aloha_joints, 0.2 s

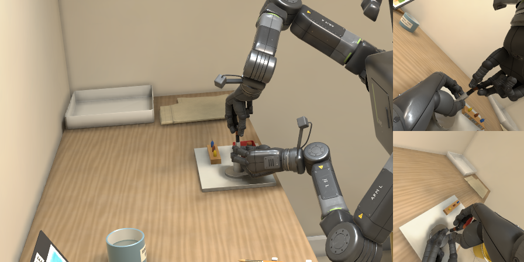R joints 135 17 -115 106 -82 100 -36, 468 -120 141, 0 0 -100, 39 -92 0, 14, tips 15 32 124, 23 61 125, 6 61 125, -10 40 66, -22 40 59. L joints 43 13 -74 118 -38 -71 152, 466 -115 82, 55 -83 -9, -83 -55 0, 6, tips 16 -35 124, 23 -56 126, 7 -57 125, -10 -43 56, -22 -42 51. Torso joints 183. Base. Camera 558 1551 741, 1 -94 -34, -100 1 -6
[0.758, 0.221, -1.287, 2.066, -0.668, -1.238, 2.658, 0.07, 0.016, -0.035, 0.124, 0.023, -0.056, 0.126, 0.007, -0.057, 0.125, -0.010, -0.043, 0.056, -0.022, -0.042, 0.051, 2.348, 0.304, -2.016, 1.849, -1.428, 1.745, -0.620, 0.14, 0.015, 0.032, 0.124, 0.023, 0.061, 0.125, 0.006, 0.061, 0.125, -0.010, 0.040, 0.066, -0.022, 0.040, 0.059, 0.183, 0.000, 0.000, 0.000]

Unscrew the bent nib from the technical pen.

[0.759, 0.222, -1.286, 2.069, -0.666, -1.240, 2.655, 0.00, 0.018, -0.056, 0.116, 0.021, -0.043, 0.121, 0.006, -0.049, 0.122, -0.011, -0.042, 0.056, -0.021, -0.041, 0.051, 2.319, 0.202, -2.072, 1.610, -1.164, 1.858, -0.286, 0.15, 0.015, 0.032, 0.124, 0.023, 0.061, 0.125, 0.007, 0.061, 0.125, -0.010, 0.040, 0.066, -0.022, 0.040, 0.059, 0.182, 0.000, 0.000, 0.000]
